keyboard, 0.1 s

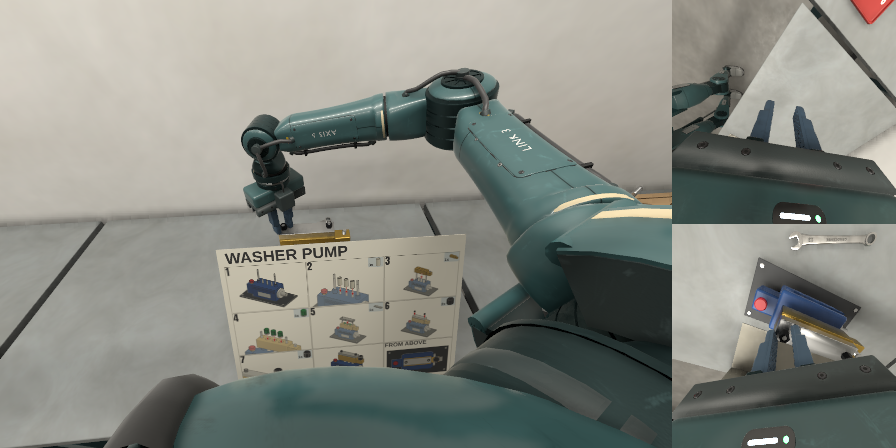R -120 413 411, 1 100 0, 76 0 65, 21. L -541 320 115, 0 100 -1, -50 0 87, 28. Base. Head -30 45. Camera 590, 0 71 71, 100 0 0

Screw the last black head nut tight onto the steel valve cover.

R> x19
